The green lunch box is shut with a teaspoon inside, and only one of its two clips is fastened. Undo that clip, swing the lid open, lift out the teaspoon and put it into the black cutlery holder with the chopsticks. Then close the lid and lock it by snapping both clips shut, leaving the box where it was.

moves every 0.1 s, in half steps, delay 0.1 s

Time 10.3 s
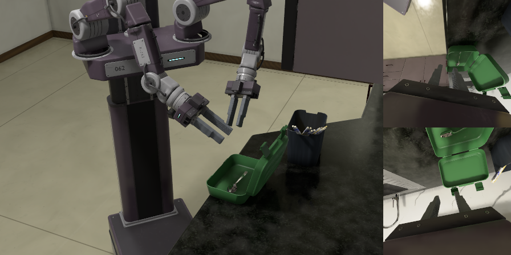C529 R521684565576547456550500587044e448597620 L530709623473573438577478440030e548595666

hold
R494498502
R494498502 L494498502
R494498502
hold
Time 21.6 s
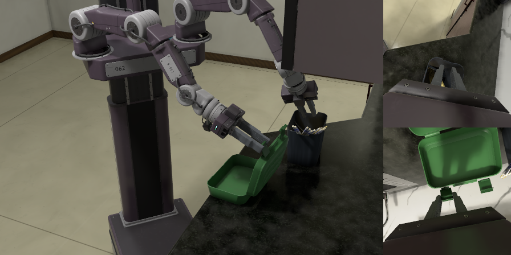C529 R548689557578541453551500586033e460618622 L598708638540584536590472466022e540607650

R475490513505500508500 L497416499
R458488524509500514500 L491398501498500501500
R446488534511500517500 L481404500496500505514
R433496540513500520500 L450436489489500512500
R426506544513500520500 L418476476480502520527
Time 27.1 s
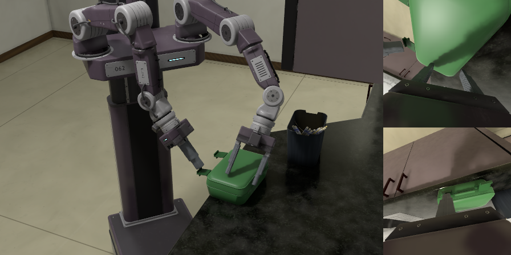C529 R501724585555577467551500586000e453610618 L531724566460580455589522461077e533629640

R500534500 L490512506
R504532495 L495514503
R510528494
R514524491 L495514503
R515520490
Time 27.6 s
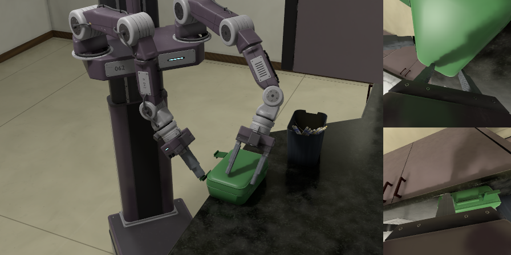C529 R502734584555577467551500586000e455619617 L530724567459579454589523461071e533630640

R517518489
R515516490
R514514491
R515516490 L494514502502500496500
R515518490
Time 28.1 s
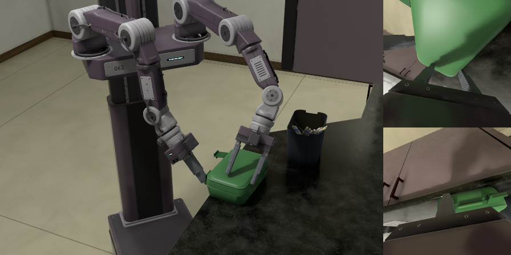C529 R504737583555576467551500586000e456623617 L530724567460579454589522461071e533630640

R516518488
L494516502
R508500497 L502500506504502500507
R496468517 L511470514511504498500
R497438540 L528454537517506494500
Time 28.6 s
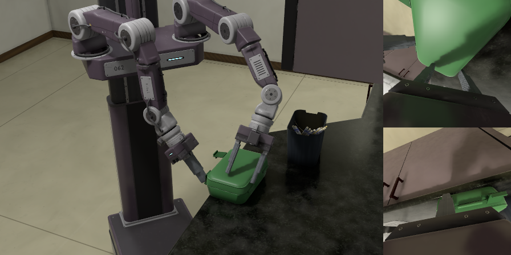C529 R505736583555577467551500586000e456623617 L531723567461580455590522461073e533629640

R509422563 L543464568526506488500
R523428578 L541494583529508486500
R534444583 L532522572525506487500
R541472580 L519538545516504492500
R546504573 L507540519
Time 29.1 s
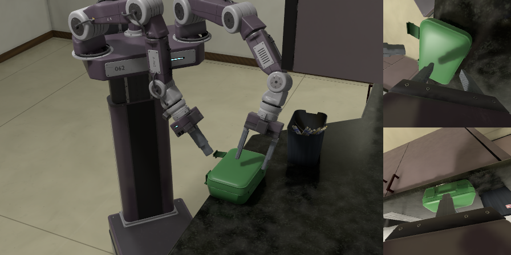C529 R510720600555577467551501586000e462606629 L540721583467591474590522461078e535620642

R533524555 L499528506503502498491
R509530532 L493514504
R493532511 L493514504
R494534502
R499534498
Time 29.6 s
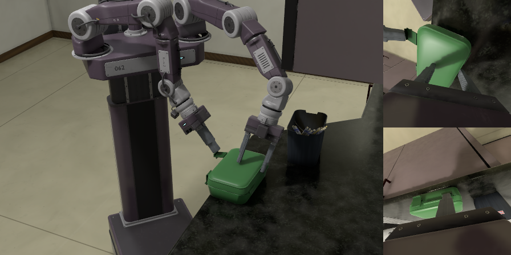C529 R515727610555577467551500586000e469611637 L541724584467591477589523461069e536624642

R505532497 L495514503501500497500
R508530495
R514524491
R515518490
R515516490
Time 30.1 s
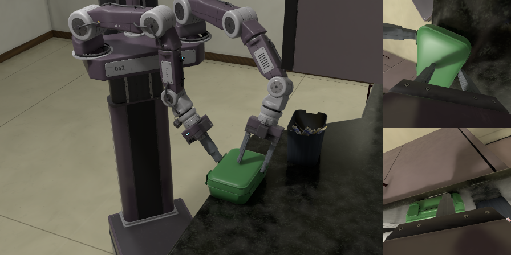C529 R518735608555577467551500586000e470619636 L541724584466591477589523461069e536624642

R514516491
R515512490
R500502500500500500505 L500500500500500500500
hold
hold
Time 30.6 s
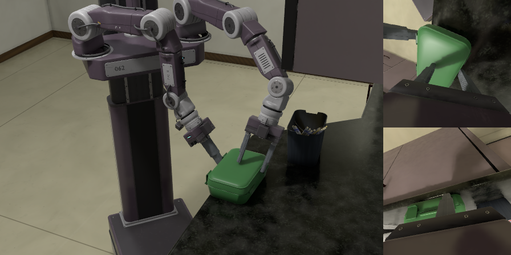C529 R519736608555577467551500586000e471622636 L541724584466591477589524461069e536624642

hold
hold
R477468512500500500507
R455436526500500500540 L498494501499500498509
R447416531500500500540 L502470499
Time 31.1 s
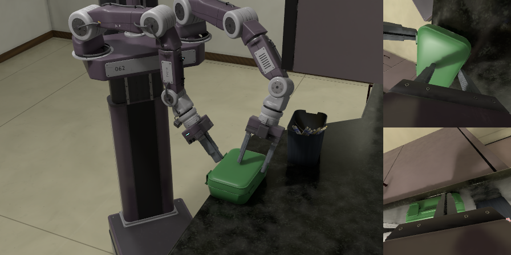C529 R516732609555577467551500586018e470619636 L541724584466591477589524461069e536624642

R448410530500500500540 L506440498499500498522
R448404530500500500540 L513420506
R452408528500500500538 L521412515500500500519
R470440519 L530410521
R488478507 L531418523
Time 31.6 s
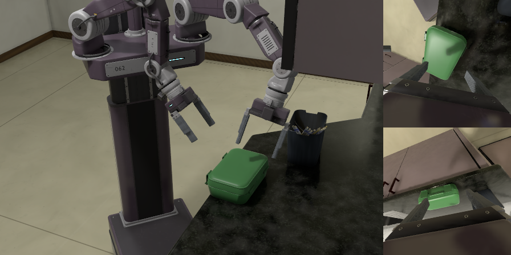C529 R504709617555577467551500586110e464595641 L545707585467591476589523461110e536612645

L521450515
L506482506
hold
hold
hold
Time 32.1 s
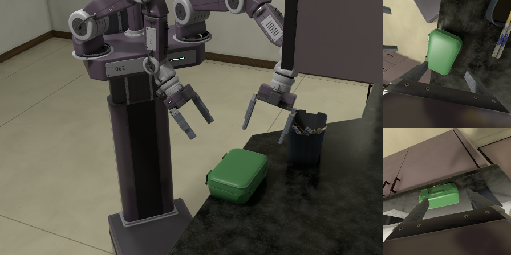C529 R504708617555577467551500586110e462592641 L549698587466591477589523461110e538606648

hold
hold
hold
hold
hold
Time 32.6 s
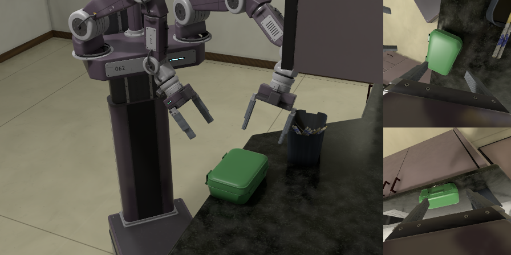C529 R503708617555577467551500586110e462592641 L549698588466591477589523461110e538606648

R497498502
hold
hold
hold
hold
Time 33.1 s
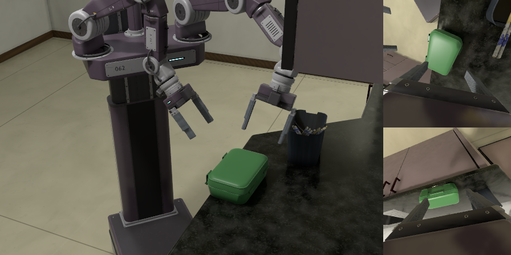C529 R503708617555577467551500586110e462592642 L549698588466591477589523461110e538606648

done
